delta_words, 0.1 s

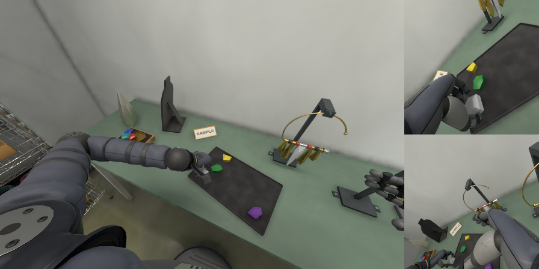R 354 264 100, -83 28 49, 54 16 83, 96, tips 15 -12 123, 21 106 124, 4 106 125, -13 107 122, -28 104 102. L 4 537 311, 0 100 0, -65 0 -76, 21, tips 15 -22 125, 15 -72 125, 7 -44 67, -10 -42 59, -21 -40 54. Base. Camera 619, 0 70 71, 100 0 0

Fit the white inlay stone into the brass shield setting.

R left 1 tipaway 0t500500500 L left 46 up 20 away 21 cw 3 close 15t500493499i501506499m500500501r500500500l501500500 B500500500
